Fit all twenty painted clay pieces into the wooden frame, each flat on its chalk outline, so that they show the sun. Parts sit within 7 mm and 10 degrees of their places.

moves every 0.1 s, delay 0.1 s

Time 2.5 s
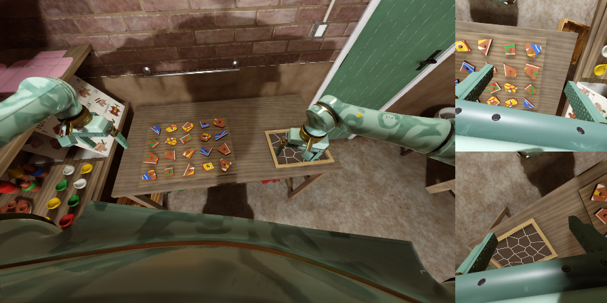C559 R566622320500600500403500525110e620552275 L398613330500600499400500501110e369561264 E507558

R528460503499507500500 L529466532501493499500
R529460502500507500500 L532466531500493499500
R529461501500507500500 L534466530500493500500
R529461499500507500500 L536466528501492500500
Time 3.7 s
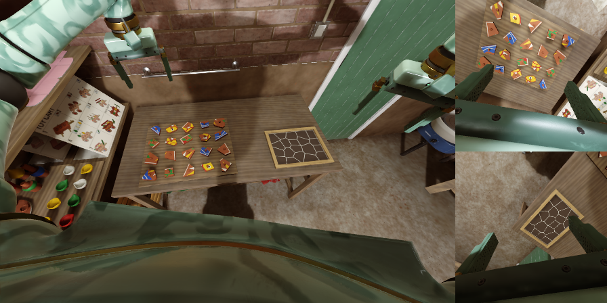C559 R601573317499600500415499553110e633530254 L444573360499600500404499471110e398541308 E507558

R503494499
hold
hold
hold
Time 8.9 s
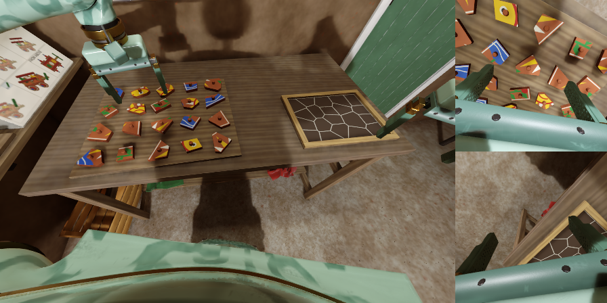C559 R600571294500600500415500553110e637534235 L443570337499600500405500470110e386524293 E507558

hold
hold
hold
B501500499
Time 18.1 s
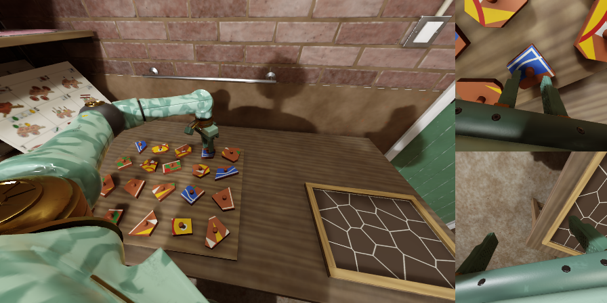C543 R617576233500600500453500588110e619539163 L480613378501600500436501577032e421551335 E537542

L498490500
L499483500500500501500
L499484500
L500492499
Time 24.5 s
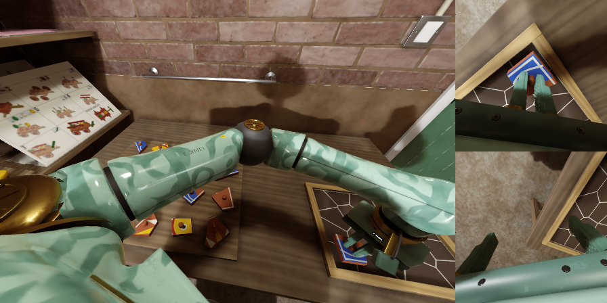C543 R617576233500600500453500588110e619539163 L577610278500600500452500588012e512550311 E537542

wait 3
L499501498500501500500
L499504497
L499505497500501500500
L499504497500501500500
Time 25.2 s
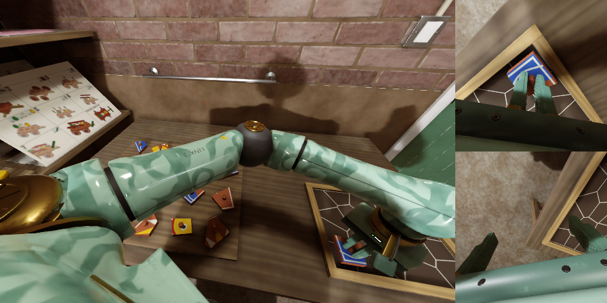C543 R617576233500600500453500588110e619539163 L577611277500600500454500589012e512551310 E537542

L499504498
L499504498500501500500
L499505499
L499505499
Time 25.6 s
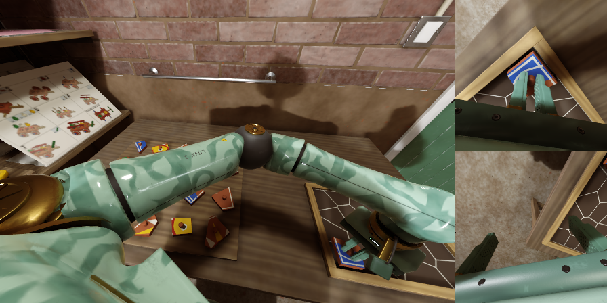C543 R617576233500600500453500588110e619539163 L577613277500600500455500589012e512553310 E537542

L499505500
L499505500
L499504499
L498503499
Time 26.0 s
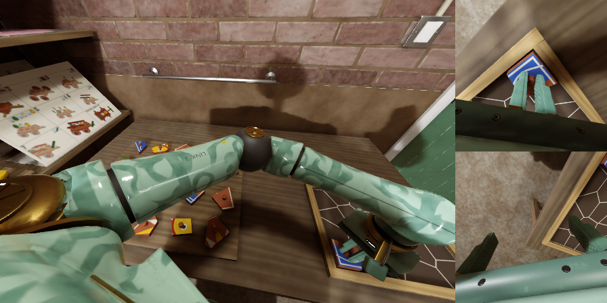C543 R617576233500600500453500588110e619539163 L576616276500600500455500589012e512554310 E537542

L498503499
L499503500
L500502500
L500499500
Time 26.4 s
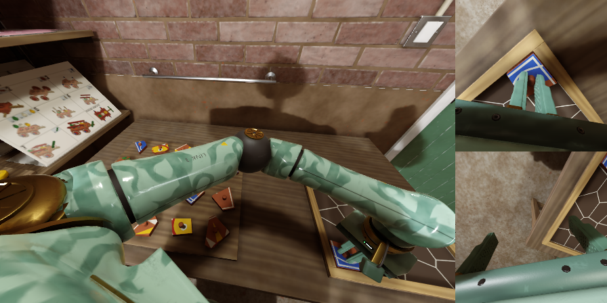C543 R617576233500600500453500588110e619540163 L576617276500600500455500589012e512555310 E537542

hold
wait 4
L499500500500500500520
hold
hold
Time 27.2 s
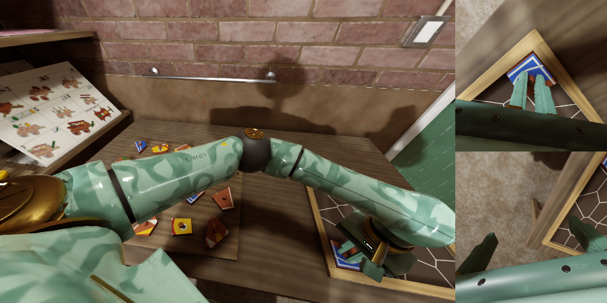C543 R617576233500600500453500588110e619539163 L576617277500600500455500589031e511555310 E537542

hold
L500498499
L500491499
L499482500
L492473505500502500500
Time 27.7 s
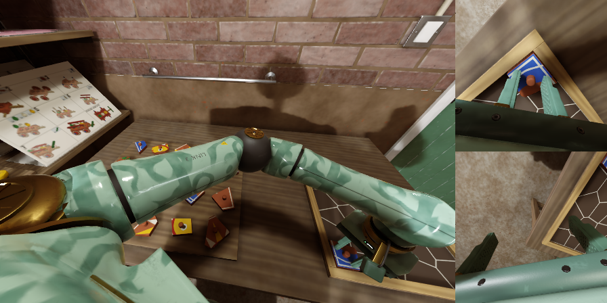C543 R617576233500600500453500588110e619539163 L576614276500600500455500589032e511552311 E537542

L483468510500504500500
L470473517500507500500
L459483524500509500500
L453492529499510501500
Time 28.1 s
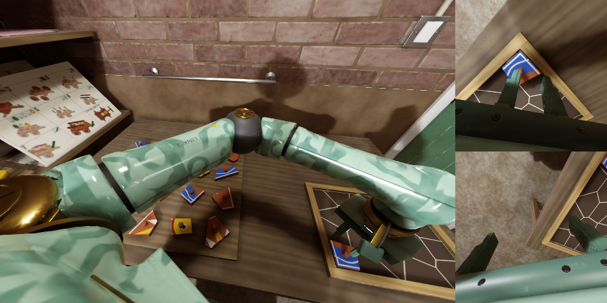C543 R617577233500600500453500588110e619540163 L567603282501600501462500592032e501545322 E537542

L451498529499510501500e455503533
L450500529500510501500e452505529
L450500529500510501500e450505525
L451500529500511501500e448504521
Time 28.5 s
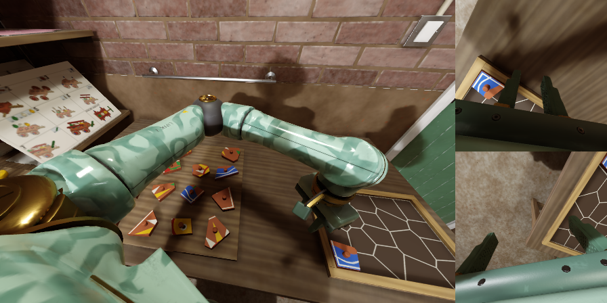C543 R617576233500600500453500588110e619539162 L546602295501600500476500597032e481547335 E537542

L451500529500511501500e447504517
L451500530500510501500e444504513
L450501529500510501500e443505508
L451500529500510501500
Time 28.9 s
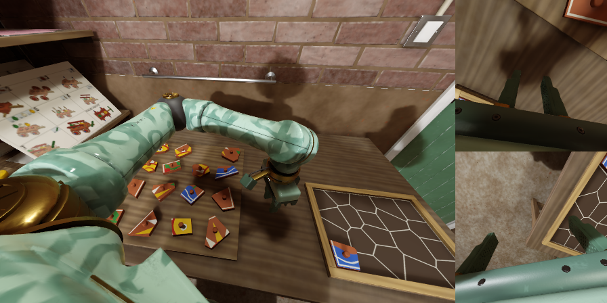C543 R617576233500600500453500588110e619539163 L528602307501600500489500599032e463548340 E537542

L451500529500511501500
L451500529500511501500
L450500529500510501500
L451500530500510500500
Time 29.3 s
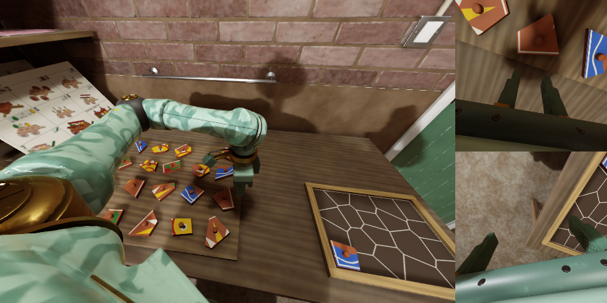C543 R617576233500600500453500588110e619539163 L505602321500600500507500600032e431549339 E537542

L451500530501510500500
L451500529501510501500
L451500529500510501500
L451500529500510500500
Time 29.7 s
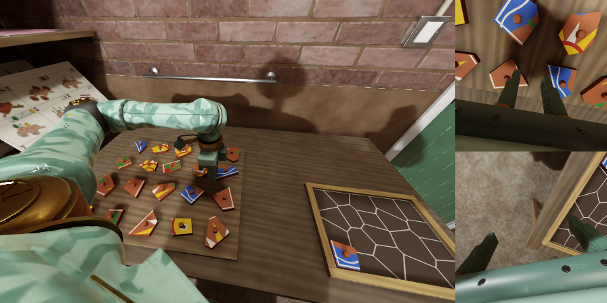C543 R617576233500600500453500588110e619539163 L484602334500600500522500598032e409548330 E537542

L452500529501510500500
L452499529501511500500
L452499530501511501500
L452499530501510501500
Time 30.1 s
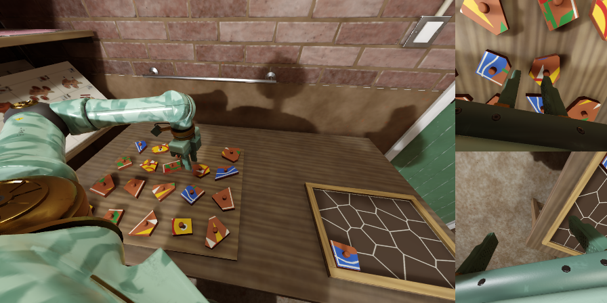C543 R617576233500600500453500588110e619539163 L463602347501600500537500593032e394543318 E537542

L452500529500510500500
L452500529500510500500
L452499529501510500500
L452499529501511500500
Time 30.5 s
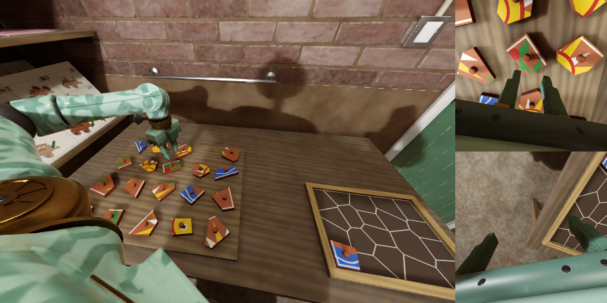C543 R617576233500600500453500588110e619540163 L443602360500600499550501586032e388540311 E537542

L452499529501511501500
L452500529501510501500
L452500529501510501500
L453500529501510501500
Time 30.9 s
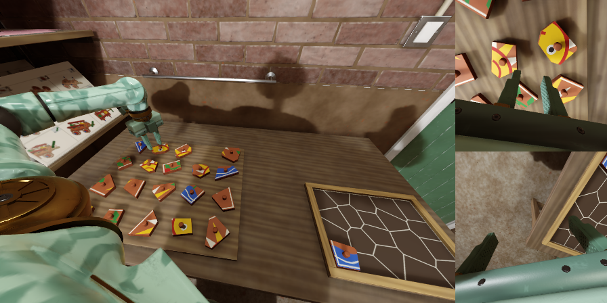C543 R617576233500600500453500588110e619539163 L422602373500600499563500578032e387539310 E537542

L454500529501511500500
L457502526501511500500
L462503523501510501500
L473505517501509501500
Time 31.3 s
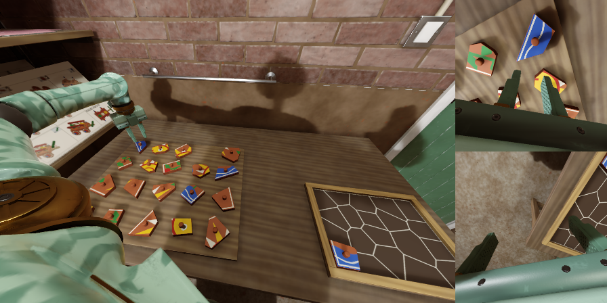C543 R617576233500600500453500588110e619539163 L402603385501600499574500567032e391542314 E537542

L484507511501507501500
L493505506501504501500
L498502502
hold
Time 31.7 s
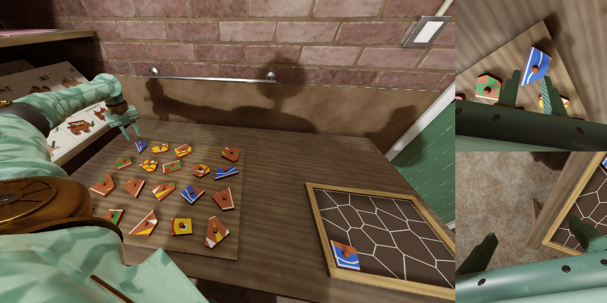C543 R617576233500600500453500588110e619539163 L396605390500600500580500560032e393543317 E537542

hold
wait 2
L501500500
L501499500
hold
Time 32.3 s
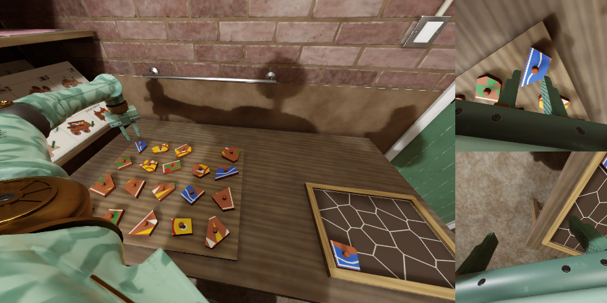C543 R617576233500600500453500588110e619539163 L396605390500600500580500560032e393543317 E537542

hold
L502504501
L504509502
L504515502
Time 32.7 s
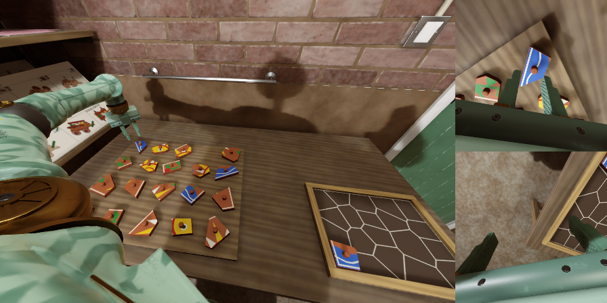C543 R617576233500600500453500588110e619539163 L397606390500600500580500560032e393544318 E537542

L503519502
L502517501
L500513500
L500509500
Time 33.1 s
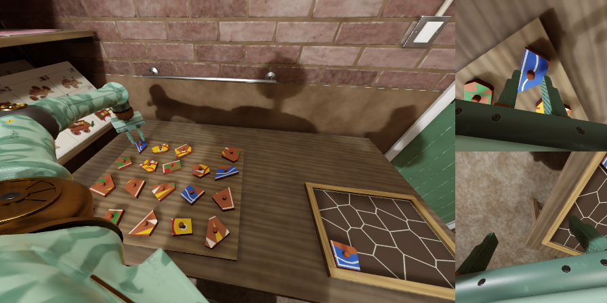C543 R617576233500600500453500588110e619539163 L398613391500600500580500560032e395545319 E537542

L500506500
L500503500
L500501499
hold
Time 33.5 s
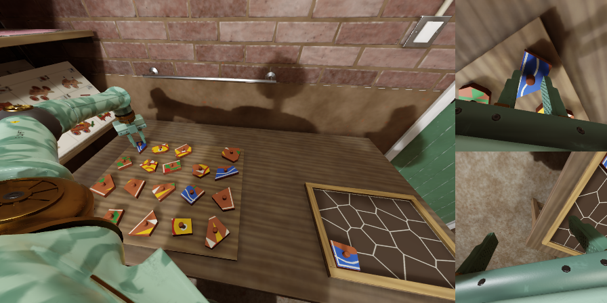C543 R617576233500600500453500588110e619539163 L398616391500600500580500560032e395546319 E537542

L499500500
L500500500500500500468
hold
hold
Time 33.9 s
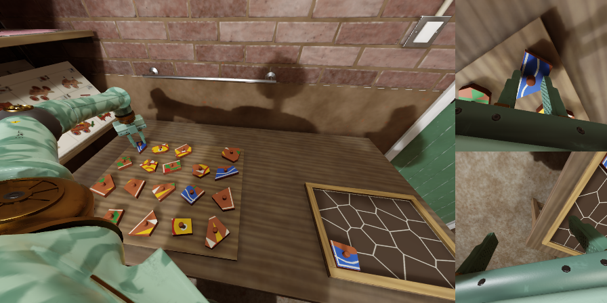C543 R617576233500600500453500588110e619539163 L398616390500600500580500560013e395546319 E537542

hold
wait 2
L500490500
L502480498
L511473492500498500500
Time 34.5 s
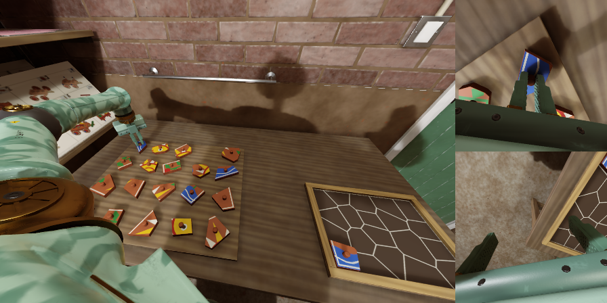C543 R617576233500600500453500588110e619539162 L399614391500600500580500560012e394545318 E537542

L521472485499496500500
L534479478499494500500
L543488473499493499500
L547495470499493499500
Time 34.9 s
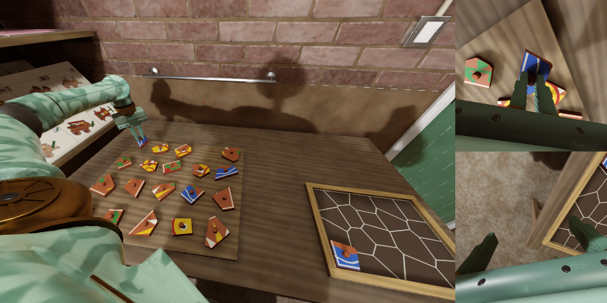C543 R617576233500600500453500588110e620539163 L410604383499600500575500566012e389541313 E537542

L548499469499492499500e494499494
L549500469499492499500e497501497
L549500469499492499500e500502502
L549500468499492499500
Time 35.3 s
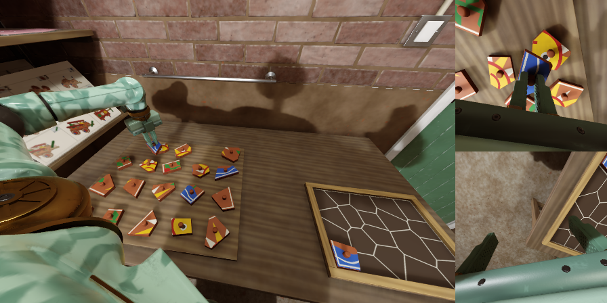C543 R617576232500600500453500588110e619539162 L430603370500600501567500574012e388540311 E537542

L549501468499492500500
L549501469499492500500
L549500469499492499500
L549500469499492499500
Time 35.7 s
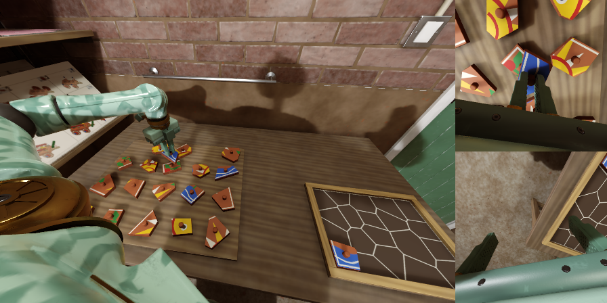C543 R617576233500600500453500588110e619539163 L450603357499600501558500582012e391542315 E537542

L548500469499492500500
L548500469499492500500
L548500469499492499500e529509524
L548500469499492499500e535507525
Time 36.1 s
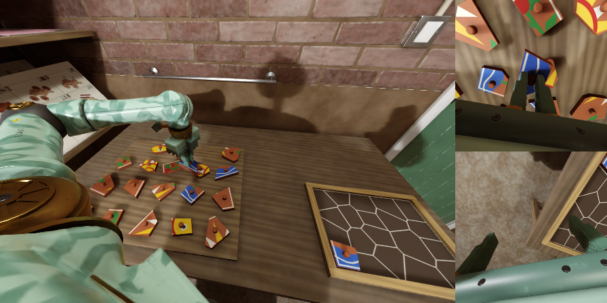C543 R617576233500600500453500588110e619539163 L471603343500600500548500588012e402547325 E537542

L548499469499492500500
L548500469499492500500
L547500470500492500500
L547500470500492500500
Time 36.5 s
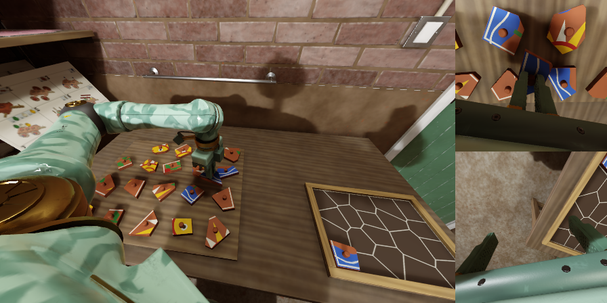C543 R617577233500600500453500588110e619540163 L492603330499600500537500593012e422551336 E537542

L547499470500492500500
L547499470500492499500
L546499471500492499500
L541499474500492499500
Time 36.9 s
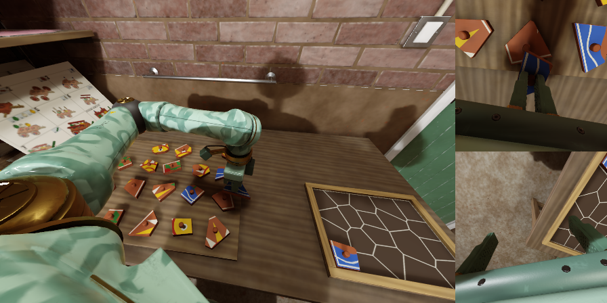C543 R617577233500600500453500588110e619540163 L512603317499600500526500597012e447551341 E537542

L535499478500492499500
L526499484499494499500
L516500489499495500500
L508500495
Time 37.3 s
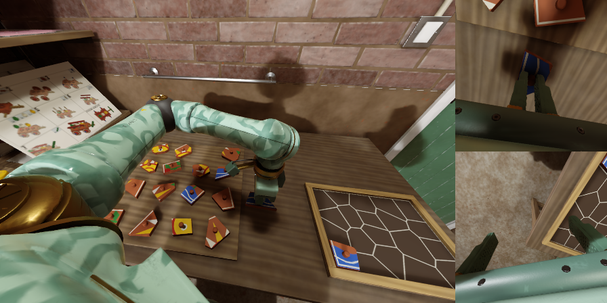C543 R617577233500600500453500588110e619540163 L526603308500600500516500599012e461549341 E537542

hold
hold
L499499500
hold
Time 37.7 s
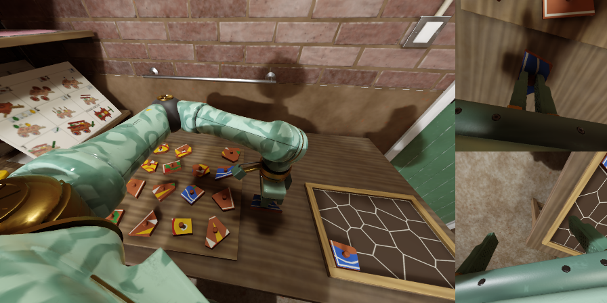C543 R617577233500600500453500588110e619540163 L527603307500600500514500599012e462549340 E537542

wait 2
L499499499
hold
L499500500
L499500500
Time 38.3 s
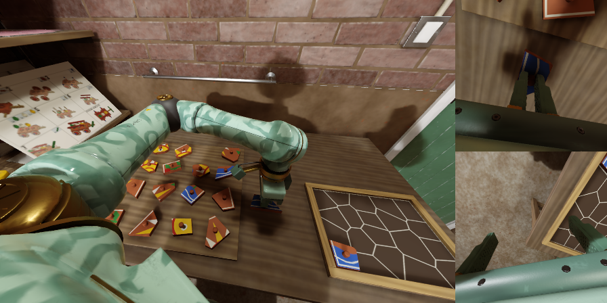C543 R617577233500600500453500588110e619540163 L527603307500600500514500599012e462549340 E537542

hold
B500498500
B501490500
B503480500
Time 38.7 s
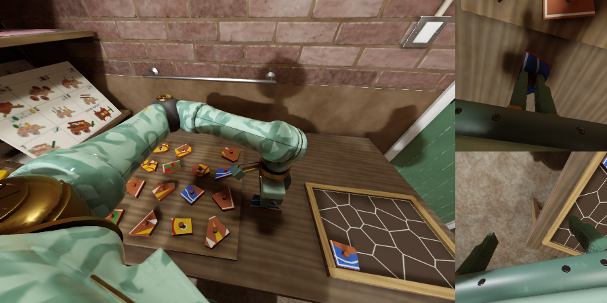C543 R617576232500600500453500588110e620540162 L527603307500600499514501599012e462549340 E537542

B505470500
B506460500
B507452500
B508447500
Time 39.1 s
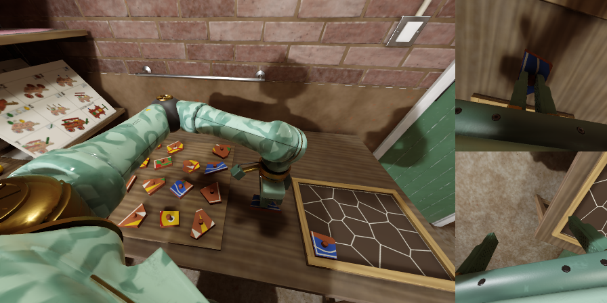C543 R617577233500600500453500588110e620540162 L527603307500600499514501599012e462549340 E537542

B508442500
B509440500
B509440500
B509441500
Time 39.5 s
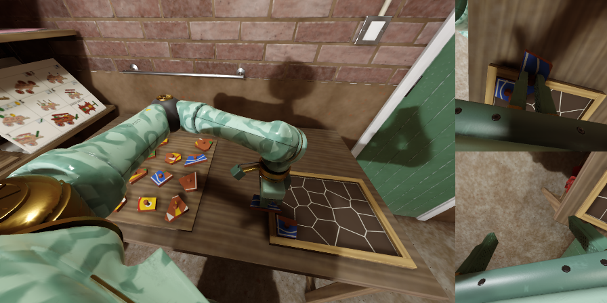C543 R617577233500600500453500588110e619540163 L527603307499600500514500599012e461549341 E537542

B508444500
B507449500
B506456500
B505465500
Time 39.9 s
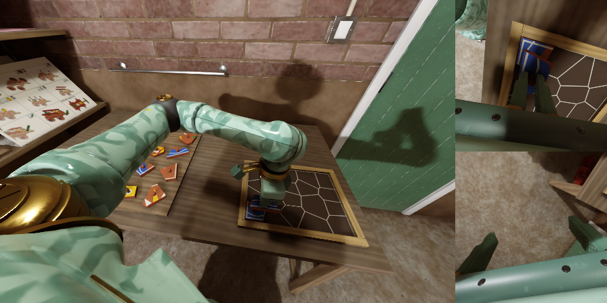C542 R617577233500600500453500588110e619540163 L527603307499600500514500599012e461549341 E537542

B504475500
L498499501500500499500 B502485500
hold
hold
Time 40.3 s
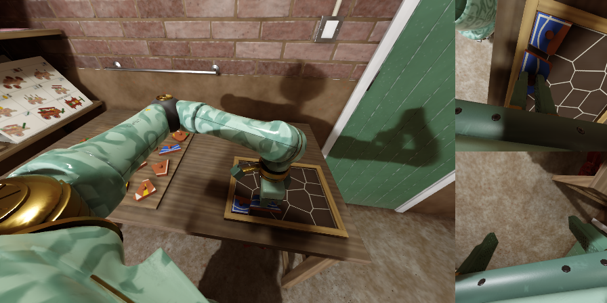C543 R617577233500600500453500588110e619540163 L527603308500600500514500599012e461549341 E537542

hold
hold
hold
hold
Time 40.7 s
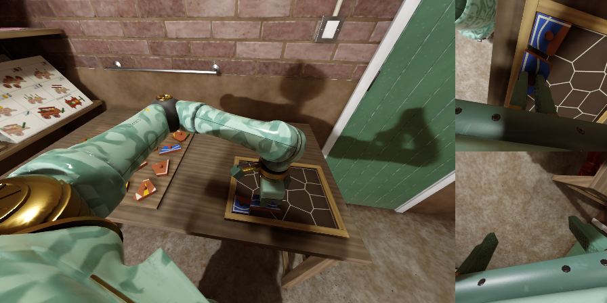C543 R617577233500600500453500588110e619540163 L527603307500600500514500599012e461549341 E537542

hold
L501505500
L502511499
L501514499
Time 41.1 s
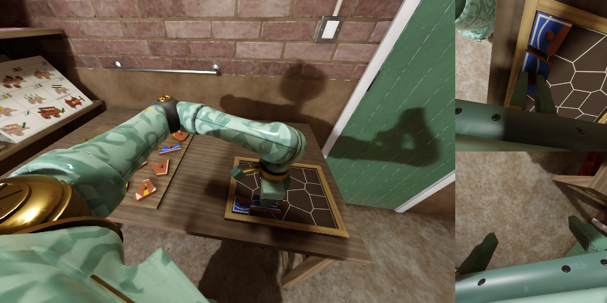C543 R617577233500600500453500588110e619540163 L527606307500600500514500599012e462551340 E537542

L500515500
L499512500
L499508499
L500504500
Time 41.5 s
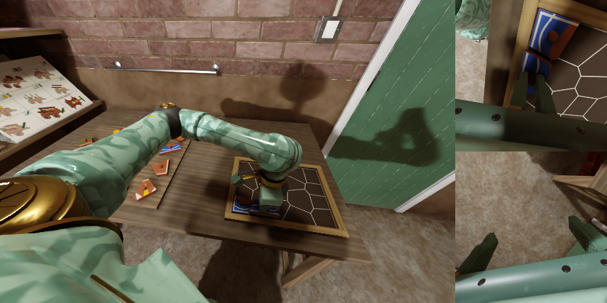C543 R617577233500600500453500588110e619540163 L527611307500600500514500599012e461555340 E537542

hold
L499500500
L499500499
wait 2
L500499500
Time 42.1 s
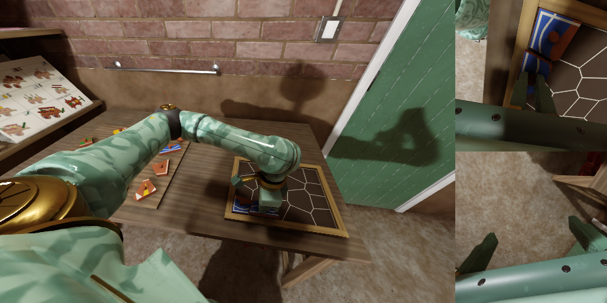C543 R617577233500600500453500588110e619540163 L527612307500600500514500599012e461555340 E537542

L500500502
L501501503
L501502503
L501502502
L500503501
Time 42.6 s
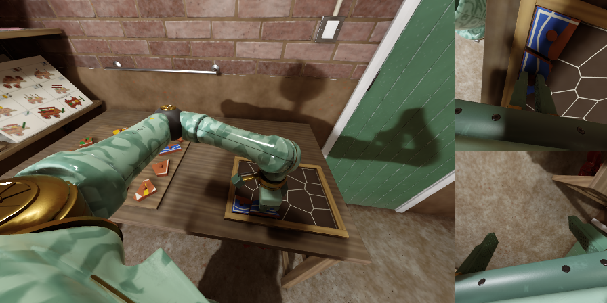C543 R617577233500600500453500588110e619540163 L528613308500600500514500599012e461556340 E537542

L500504500
L499505499
L499505499
L498504499
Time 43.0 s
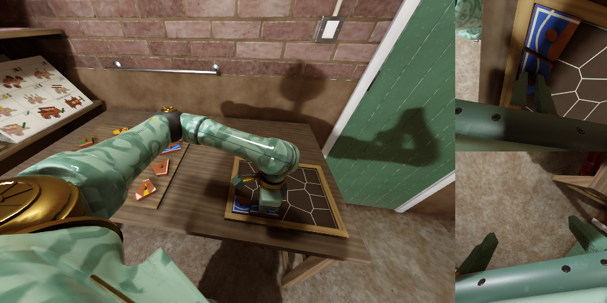C543 R617577233500600500453500588110e619540163 L528615308500600500514500599012e461558339 E537542

L498504499
L499503499
L499502499
L499502499
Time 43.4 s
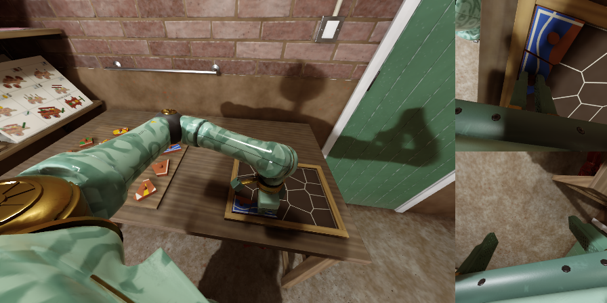C543 R617577233500600500453500588110e619540163 L527616308500600500514500599012e461559339 E537542

L500502500
L500499500
hold
hold
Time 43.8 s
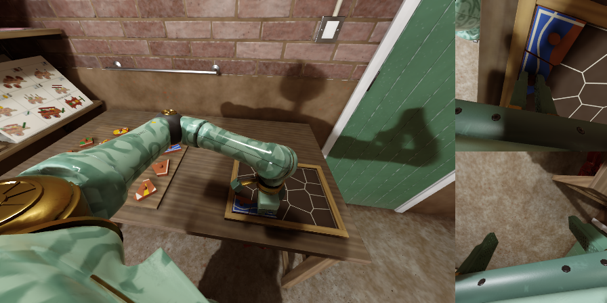C543 R617577233500600500453500588110e619540163 L527617308500600500514500599012e461559339 E537542

hold
hold
hold
L499500500500500500520
hold
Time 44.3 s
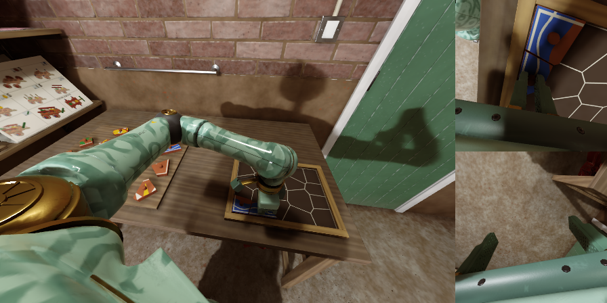C543 R617577233500600500453500588110e619540163 L527617308500600500514500599029e461559339 E537542

hold
hold
L500498499
L500490499
L499482500500501500500
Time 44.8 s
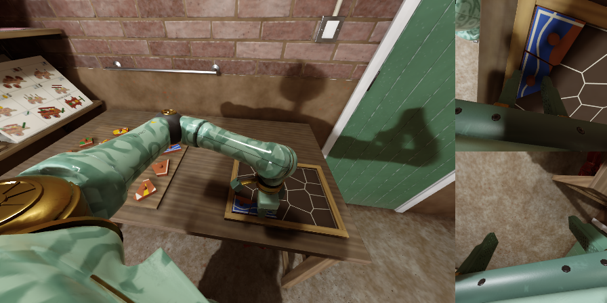C543 R617577233500600500453500588110e619540163 L527616308500600500514500599032e461557339 E537542

L492474503500505500500
L484471507500509500500
L472476512500513500500
L462484517500517500500
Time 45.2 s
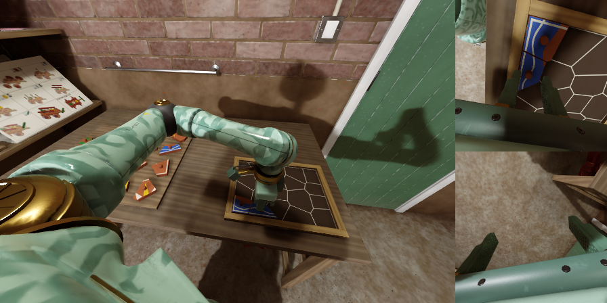C543 R617577233500600500453500588110e619540163 L524607310500600500521500598032e457552341 E537542

L456492520500519500500
L455498520500519501500
L455500520500518501500
L455500520500518500500
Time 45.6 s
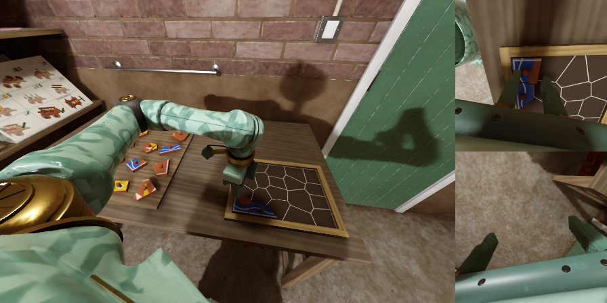C543 R617577233500600500453500588110e619540163 L504602319500600500549500587032e431550339 E537542

L454500520500519500500
L454500520501519501500
L455500520501519501500
L455500519500519500500
